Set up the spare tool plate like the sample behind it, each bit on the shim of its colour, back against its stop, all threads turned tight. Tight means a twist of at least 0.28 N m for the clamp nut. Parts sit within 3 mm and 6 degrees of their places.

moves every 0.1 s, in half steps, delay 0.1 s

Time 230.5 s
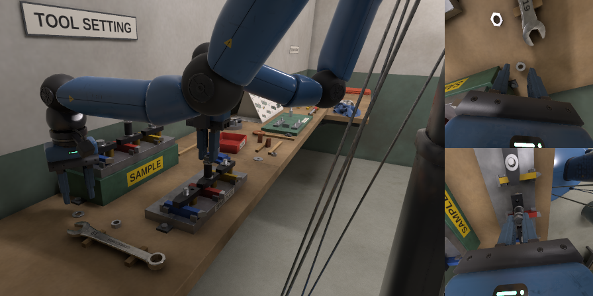C519 R491565417500600500587500450018e566523439 L421581393500600500417500445039e495513365

R499498499500616500500
R499498499499616501500
R499498499499616501500
R499498499500614500500
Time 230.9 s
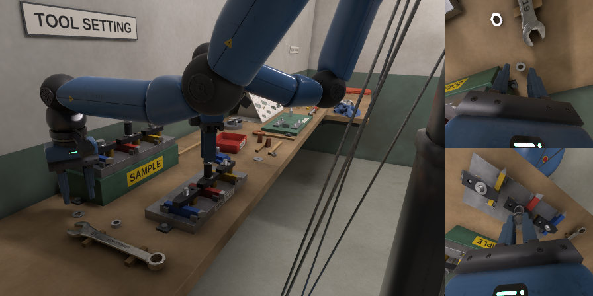C519 R491565417500600500517500401018e566523439 L421581393500600501417500445039e495513365

R499498499500614500500
R499498499500616500500
R499498499500616500500
R499498499500614500500
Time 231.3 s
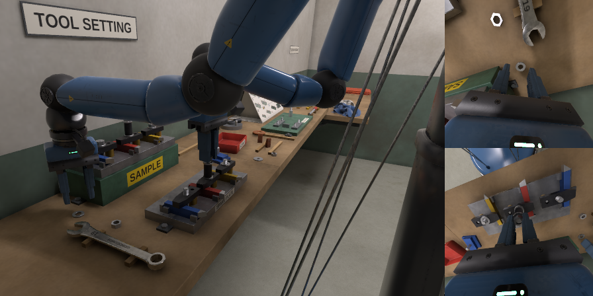C519 R491565417500600500436500424018e566523439 L421581393500600501417500445039e495513365

R500498500500614500500
R500498500501616501500
R500498500501616501500
R500498500500616500500
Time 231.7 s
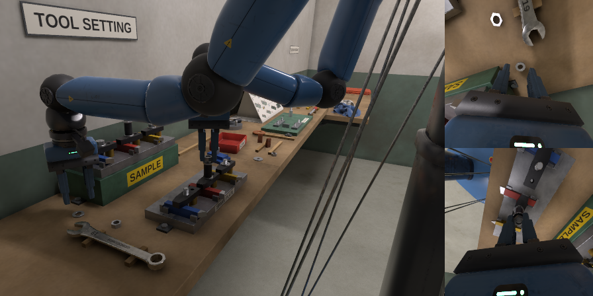C519 R491565417500600500400500500018e566523439 L421581393500600501417500445039e495513365

R500498500500616500500
R500498500500614500500
R500498500500606500510
R500498500500566500509
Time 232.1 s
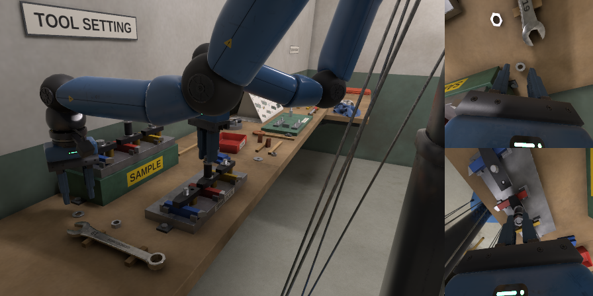C519 R491565417500600500435500576018e566523439 L421581393500600501417500445039e495513365

R500498500500524500500
hold
R501500499
hold
hold
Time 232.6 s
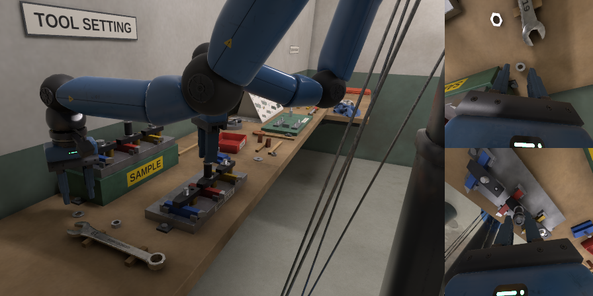C519 R491565416500600500451500587027e566523439 L421581393500600501417500445039e495512365

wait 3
R500500500500452500500
R500500500500402500500
R500498500500386500500
R500498500500386500500
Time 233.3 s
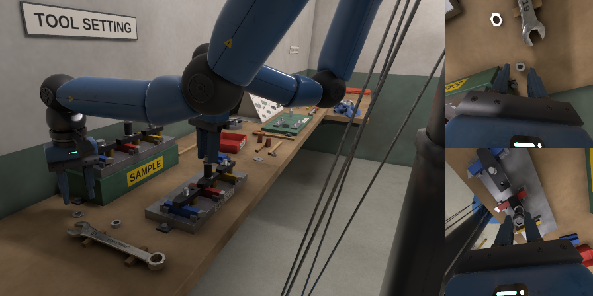C519 R491565416500600500424500564027e566523439 L421581393500600501417500445039e495513365

R500498500500386500500
R500500500500384500500
R500500500500384500500
R500500500500386500500
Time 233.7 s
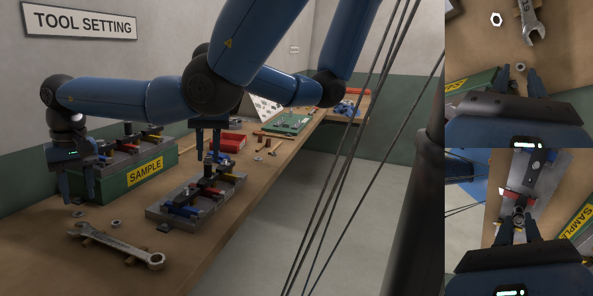C519 R491565416500600500401500483027e566523439 L421581393500600501417500445039e495513365

R500500500500386500500
R501500501500384500500
R503500500500384500500
R501498499500386500500
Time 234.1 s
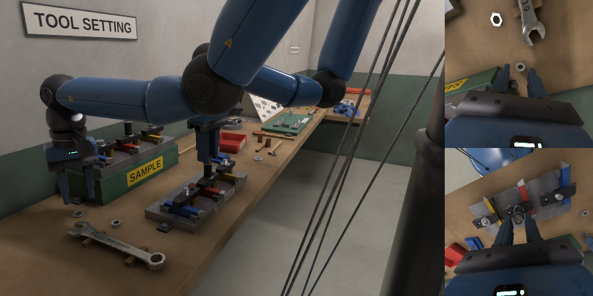C519 R491565417500600500450500414027e566523439 L421581393500600501417500445039e495513365

R500498500500386500500
R500500500500384500500
R500500500500384500500
R500500500500386500500
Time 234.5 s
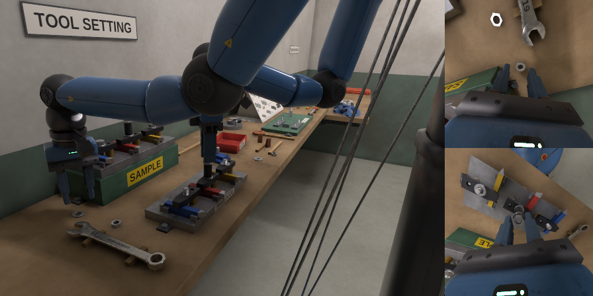C519 R491565417500600500534500406027e566523439 L421581393500600501417500445039e495513365

R500498500500386500500
R500498500501384501500
R500500500501384501500
R501500499500386500500
